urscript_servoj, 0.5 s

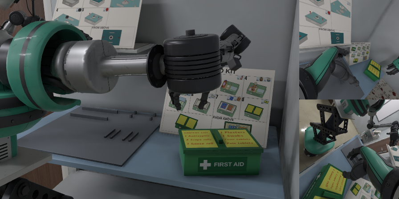R joints 59 99 -52 99 136 -94 -113, 344 -419 230, 20 12 -97, -38 92 3, 49, tips 15 15 125, 23 79 126, 7 79 125, -10 40 66, -21 39 59. L joints 50 41 -19 127 76 -70 67, 439 34 386, -11 -83 -55, -98 17 -7, 96, tips 15 12 123, 21 -106 124, 4 -106 125, -13 -107 122, -28 -104 102. Torso joints 265. Base. Camera -470 -656 507, 87 39 -29, 41 -91 -1
servoj([1.0297, 1.7348, -0.9064, 1.7308, 2.3822, -1.6322, -1.9770]) # right
rq_move(124) # right
set_thumb([0.015, 0.015, 0.125]) # right
set_index([0.023, 0.079, 0.126]) # right
set_middle([0.007, 0.079, 0.125]) # right
set_ring([-0.010, 0.040, 0.066]) # right
set_little([-0.021, 0.039, 0.059]) # right
servoj([0.8690, 0.7123, -0.3356, 2.2160, 1.3179, -1.2242, 1.1768]) # left
rq_move(0) # left
set_thumb([0.015, 0.012, 0.123]) # left
set_index([0.021, -0.106, 0.124]) # left
set_middle([0.004, -0.106, 0.125]) # left
set_ring([-0.013, -0.107, 0.122]) # left
set_little([-0.028, -0.104, 0.102]) # left
set_torso([0.265])
set_base([0.000, 0.000, 0.0000])

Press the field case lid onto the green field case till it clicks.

halt
